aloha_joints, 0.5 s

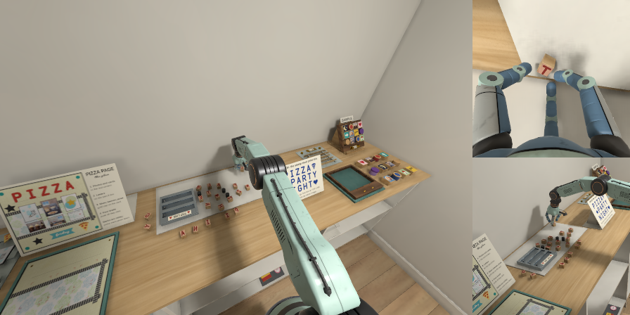R joints 8 69 39 -8 47 -66, 765 -142 51, 32 -16 -93, 46 89 1, 32, tips 0 -44 147, 12 7 147, -12 7 147. Torso joints 311. Base. Camera 49 178 736, 73 -30 -62, -38 -93 0
[0.145, 1.203, 0.686, -0.137, 0.819, -1.157, 0.22, 0.000, -0.044, 0.147, 0.012, 0.007, 0.147, -0.012, 0.007, 0.147, 0.311, 0.000, 0.000, 0.000]

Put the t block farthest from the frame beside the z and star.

[0.146, 1.234, 0.677, -0.141, 0.796, -1.152, 0.22, 0.000, -0.044, 0.147, 0.012, 0.007, 0.147, -0.012, 0.007, 0.147, 0.311, 0.000, 0.000, 0.000]
